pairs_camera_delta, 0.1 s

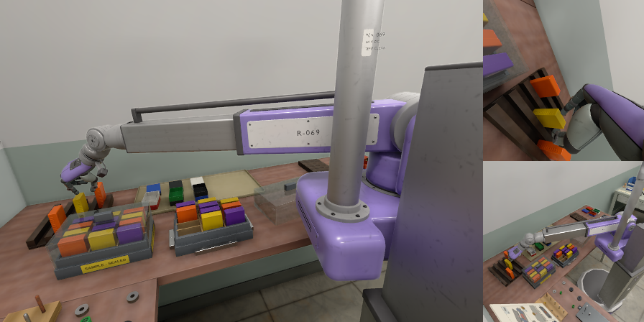R -525 97 758, -14 67 73, -93 16 -33, 14, tips 15 24 122, 15 70 123, 6 37 87, -9 31 78, -19 33 70. Base. Camera 441, -5 -94 -33

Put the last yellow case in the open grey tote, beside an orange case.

position x=+0 y=+0 z=-1 thumb thumb_x=+0 thumb_y=+0 thumb_z=+0 index index_x=+0 index_y=+0 index_z=+0 middle middle_x=+0 middle_y=-1 middle_z=+0 ring ring_x=+0 ring_y=+0 ring_z=+0 little little_x=+0 little_y=+0 little_z=+1 | base forward=+9 left=+17 turn_left=+0.0
